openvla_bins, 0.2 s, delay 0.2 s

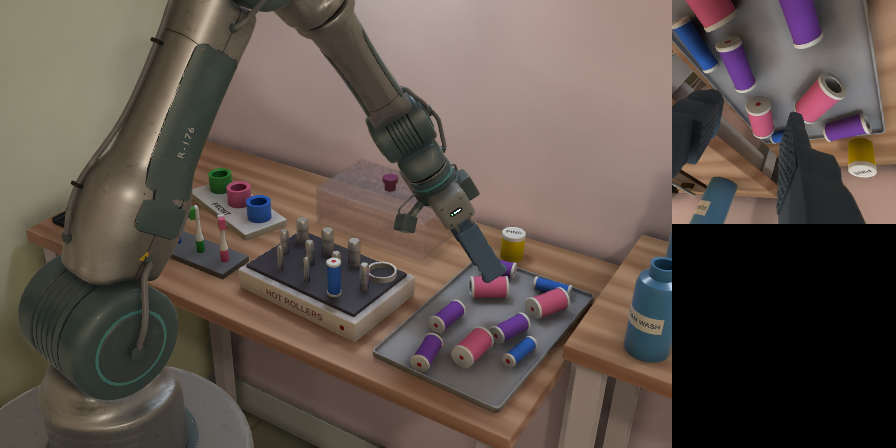R 217 47 1247, 52 72 47, -19 -43 88, 48. Base. Camera 780, -2 -86 -51

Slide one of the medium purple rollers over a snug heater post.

141 134 131 129 113 128 136 128 128 128
